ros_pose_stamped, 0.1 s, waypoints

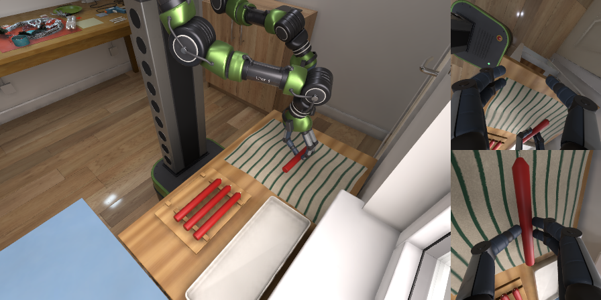R 541 -9 57, 36 -1 -93, 93 -1 36, 15, tips 0 -15 144, 12 17 146, -12 17 146. L 369 215 112, 0 0 -100, 89 45 0, 66, tips 0 42 145, 12 -40 146, -12 -40 146. Base. Camera 733 -570 626, -47 51 -72, 72 69 2
right_pose: {position: {x: 0.5414, y: -0.0086, z: 0.0569}, orientation: {x: 0.700, y: 0.690, z: 0.128, w: 0.130}}
right_gripper: {position: 0.0154}
right_thumb: {thumb_x: 0.0000, thumb_y: -0.0152, thumb_z: 0.1441}
right_index: {index_x: 0.0115, index_y: 0.0173, index_z: 0.1462}
right_middle: {middle_x: -0.0115, middle_y: 0.0173, middle_z: 0.1462}
left_pose: {position: {x: 0.3691, y: 0.2150, z: 0.1120}, orientation: {x: -0.525, y: -0.851, z: 0.001, w: 0.002}}
left_gripper: {position: 0.0655}
left_thumb: {thumb_x: 0.0000, thumb_y: 0.0422, thumb_z: 0.1453}
left_index: {index_x: 0.0115, index_y: -0.0405, index_z: 0.1464}
left_middle: {middle_x: -0.0115, middle_y: -0.0405, middle_z: 0.1464}
base: {forward: 0.0000, left: 0.0000, turn_left: 0.000}

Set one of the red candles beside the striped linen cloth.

right_pose: {position: {x: 0.5444, y: -0.0091, z: 0.0226}, orientation: {x: 0.709, y: 0.697, z: 0.073, w: 0.080}}
right_gripper: {position: 0.0011}
right_thumb: {thumb_x: 0.0000, thumb_y: -0.0092, thumb_z: 0.1421}
right_index: {index_x: 0.0115, index_y: 0.0106, index_z: 0.1442}
right_middle: {middle_x: -0.0115, middle_y: 0.0114, middle_z: 0.1445}
left_pose: {position: {x: 0.3694, y: 0.2151, z: 0.1117}, orientation: {x: -0.522, y: -0.853, z: 0.003, w: 0.000}}
left_gripper: {position: 0.0662}
left_thumb: {thumb_x: 0.0000, thumb_y: 0.0426, thumb_z: 0.1452}
left_index: {index_x: 0.0115, index_y: -0.0410, index_z: 0.1462}
left_middle: {middle_x: -0.0115, middle_y: -0.0410, middle_z: 0.1462}
base: {forward: -0.0004, left: -0.0005, turn_left: 0.000}
